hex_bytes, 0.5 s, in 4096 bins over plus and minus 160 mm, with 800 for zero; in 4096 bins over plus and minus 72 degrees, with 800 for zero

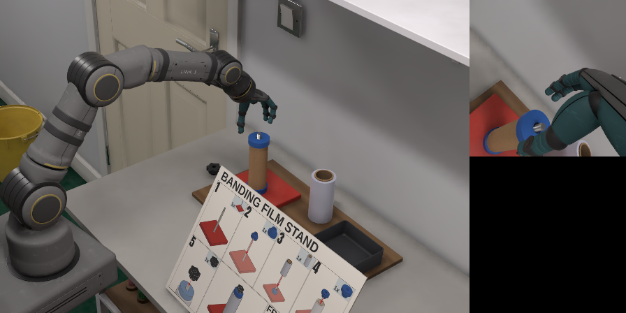R 64 987 1582, 0 100 0, 77 0 64, 70, tips 13 -2 104, 18 80 105, 3 81 105. Camera 2050, 1 57 82, 100 -2 0

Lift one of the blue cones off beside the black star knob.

7B181185080080281A27A7FE8118018017DB7FE800800800
